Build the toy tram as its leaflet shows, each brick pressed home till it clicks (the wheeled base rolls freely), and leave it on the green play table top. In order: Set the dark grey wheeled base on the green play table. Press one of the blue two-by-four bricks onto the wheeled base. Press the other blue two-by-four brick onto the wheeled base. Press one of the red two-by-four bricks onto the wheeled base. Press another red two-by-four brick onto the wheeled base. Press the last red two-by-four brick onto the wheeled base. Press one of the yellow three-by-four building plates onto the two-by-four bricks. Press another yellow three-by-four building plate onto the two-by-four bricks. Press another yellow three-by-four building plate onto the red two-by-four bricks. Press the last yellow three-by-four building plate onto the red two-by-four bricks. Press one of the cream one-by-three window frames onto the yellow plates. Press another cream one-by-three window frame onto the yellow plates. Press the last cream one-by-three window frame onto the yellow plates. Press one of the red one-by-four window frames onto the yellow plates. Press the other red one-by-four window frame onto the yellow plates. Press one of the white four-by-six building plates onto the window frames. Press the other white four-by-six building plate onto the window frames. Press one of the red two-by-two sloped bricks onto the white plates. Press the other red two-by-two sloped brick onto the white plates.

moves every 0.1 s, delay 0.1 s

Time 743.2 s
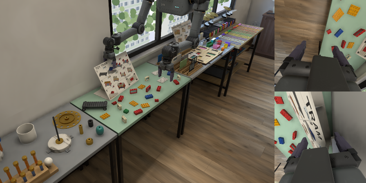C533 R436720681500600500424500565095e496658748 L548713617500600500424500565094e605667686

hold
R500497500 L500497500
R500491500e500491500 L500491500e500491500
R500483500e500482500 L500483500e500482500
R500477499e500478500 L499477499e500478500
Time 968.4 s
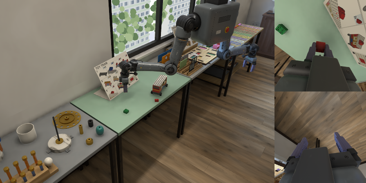C533 R765755741500600500534500406095e683700707 L472749633500600500481500598031e560699633

L530485521501458499500
L532484523501460499500
L533484523500462499500e504493463
L528487518500471499500
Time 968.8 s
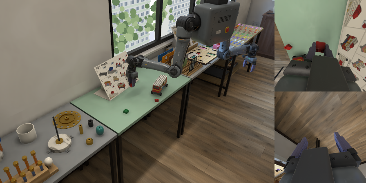C533 R765755741500600500534500406095e683700707 L485742643499600500427500568031e566698622

L520490513500482499500
L510494508500491500500
L503498502500497500500
hold
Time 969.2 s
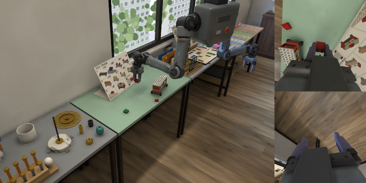C533 R765755741500600500534500406095e684701707 L494738649500600500409500542031e566696612

hold
B500499500
B498493500
B494481500
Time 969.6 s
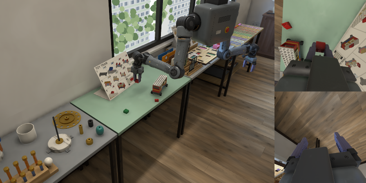C533 R765755741500600500534500406095e684701707 L495738649500600500409500542031e567696612

B491467500
B488455500
L503502502 B485447500
L501501501 B484443500
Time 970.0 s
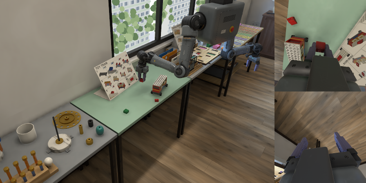C533 R778756746500600500534500406095e696701712 L507737654500600500409500542031e579696616

B484444500
B485447500
B487453500
B490463500
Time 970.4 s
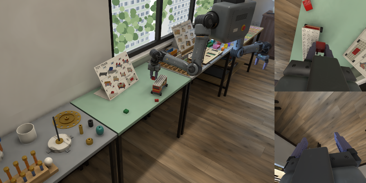C533 R803755754500600500534500406095e721701720 L532738663500600500409500542031e604696625

B493476500
B497490500
hold
hold
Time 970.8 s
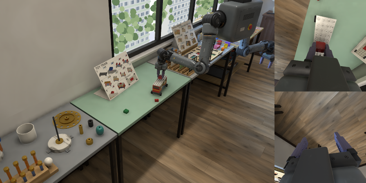C533 R815755759500600500534500406095e732701724 L544738667500600500409500542031e615696629

hold
hold
hold
hold
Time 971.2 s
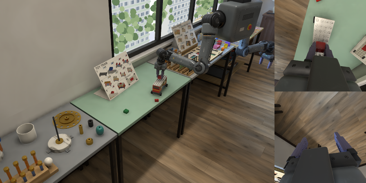C533 R813755758500600500534500406095e732701724 L543738667500600500409500542031e615696629

L499498500
L498497500
L498501499
L499507499
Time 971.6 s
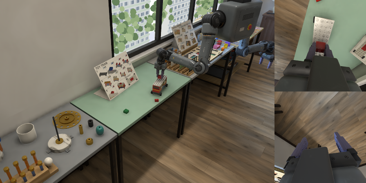C533 R813755758500600500534500406095e732701724 L542737667500600500409500542031e614696629

L500509500
L500509501
L500507500
L500504500
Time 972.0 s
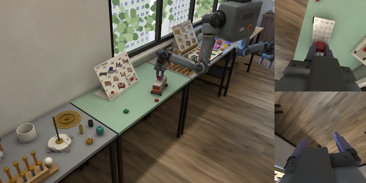C533 R814755758500600500534500406095e732701724 L542741666500600500409500542031e616697631

L500502500
hold
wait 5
L500501499
L499501498
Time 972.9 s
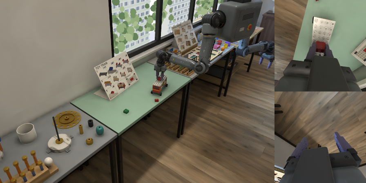C533 R813755758500600500534500406095e732701724 L542742666500600500409500542031e616697632

hold
L500501499500499500500
hold
L500502499
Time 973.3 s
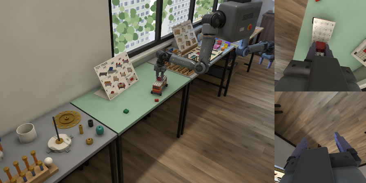C533 R813755758500600500534500406095e732701724 L542742666500600500409500541031e617697633

L500502499
L500503500
L501504500
L502505500
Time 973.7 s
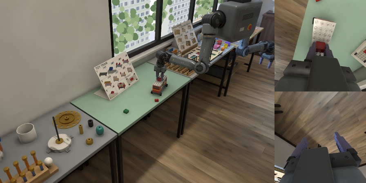C533 R813755758500600500534500406095e732701724 L542743666500600500409500541031e617697633

L503507500
L504509500
L504508500
L504507499
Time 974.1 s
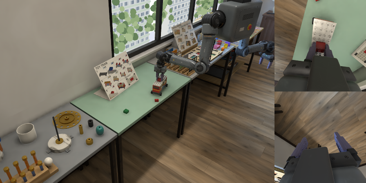C533 R813756758500600500534500406095e732701724 L542744666499600500409499541031e618698634

hold
hold
hold
hold
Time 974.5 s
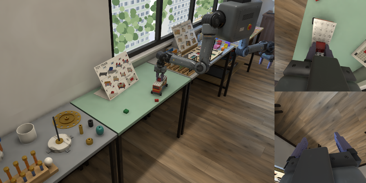C533 R813756758500600500534500406095e732701724 L542744666499600500409499541031e618698634

L502504499
L500501500500500499510
L500500500
hold
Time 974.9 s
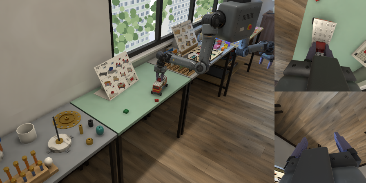C533 R813755758500600500534500406095e732701724 L542744666500600500409500541031e618698634

hold
L500500500500500500500
hold
L500498500
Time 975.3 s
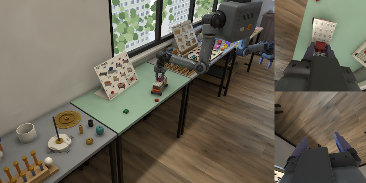C533 R813755758500600500534500406095e732701724 L542744666500600500409500541041e618698634

L500490500
L499481497500499500511
L497482486500497500500
L494489473500493500500
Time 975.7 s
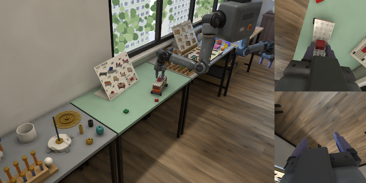C533 R813755758500600500534500406095e732701724 L542739664500600500408500540041e616697631

L491500460500486500500
L489510451500481500500
L489518449500480500500
L490525451500481500500e502507524
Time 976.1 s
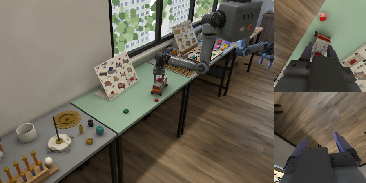C533 R813755758500600500534500406095e732701724 L538740646500600500402500518052e617696629

L491532459499485500500e498508533
L493536468499490500500
L496529479499494500500
L498519489499497500500
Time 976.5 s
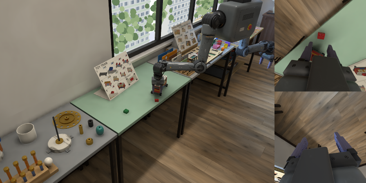C533 R813755758500600500534500406095e732701724 L535754629500600501400500498052e616699642

L499509494
L500504498
L500501500
hold
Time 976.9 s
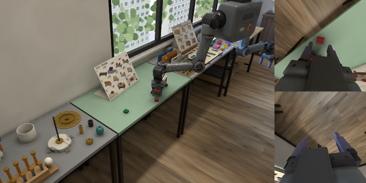C533 R813755758500600500534500406095e732701724 L534757627500600500400500496052e614699648

hold
hold
L500509500
L500518501
L500523502
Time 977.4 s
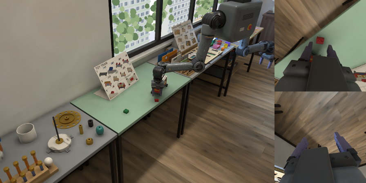C533 R813755758500600500534500406095e732701724 L534759626500600500400500496052e613700649

L500524501500500500478
L501519501
L500512500
hold
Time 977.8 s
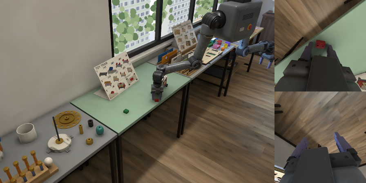C533 R813755758500600500534500406095e732701724 L534768627500600500400500496050e610699660

L500501500
L500500500500500500490
L500500500500500500490
L500500500500500500490
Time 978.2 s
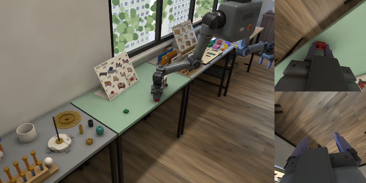C533 R813755758500600500534500406095e732701724 L534770627500600500400500496031e609699661

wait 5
L500490500
L500477501
L501463505500501500500
L502453510500503500500
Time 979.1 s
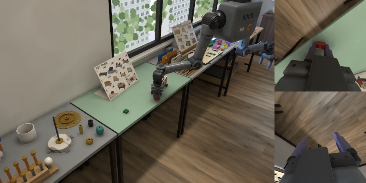C533 R813755758500600500534500406095e732701724 L534765628500600500400500496031e611699656

L505450518501505500500
L507452527501506500500
L510462539501510499500
L513474548501515499500e503495482
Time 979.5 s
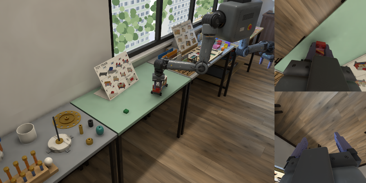C533 R813755758500600500534500406095e732701724 L536744635499600499400499503031e617697632

L514484554501517499500e504500497
L514490556501518500500e500501503
L513495554500516500500e496501505
L512500549500514500500e494502508
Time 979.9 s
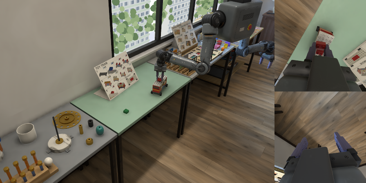C533 R814755758500600500534500406095e732701724 L542735658500600500404500528031e618696628

L508507535501509500500
L504513520501504500500
L502513509
L501510502500501500500
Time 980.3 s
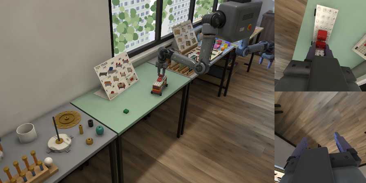C533 R813755758500600500534500406095e732701724 L546738674500600500409500541031e617697632

L499507500
L499504500
L500502500
L500501499
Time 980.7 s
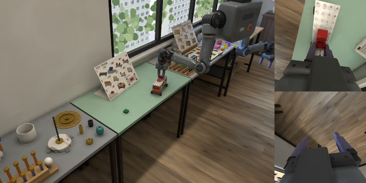C533 R813755758500600500534500406095e732701724 L546742675500600500409500542031e618698634

L500501499
hold
hold
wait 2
L499500499
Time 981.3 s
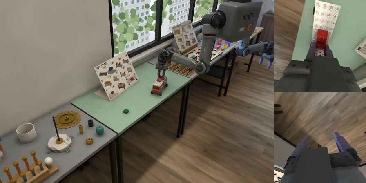C533 R813755758500600500534500406095e732701724 L546742674500600500409500542031e619698634

L499501498500499500500
L499501497
L499501497500499500500
hold
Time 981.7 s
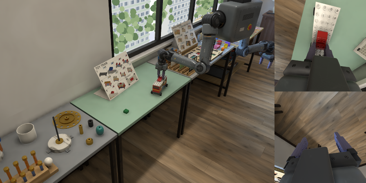C533 R813755758500600500534500406095e732701724 L545742673500600500409500541031e619698634

L500502500
L500503500
L500503500
L501505500
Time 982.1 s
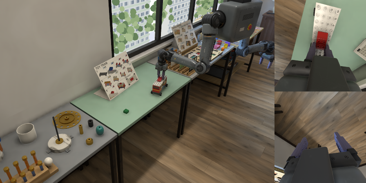C533 R813755758500600500534500406095e732701724 L545743673500600500409500541031e619698635

L502507500
L503509500
L504510499
hold
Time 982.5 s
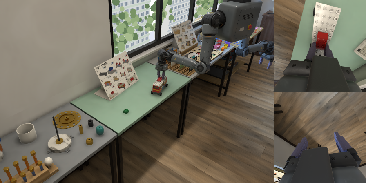C533 R813756758500600500534500406095e732701724 L545743673500600500409500541031e620698636

hold
hold
hold
hold
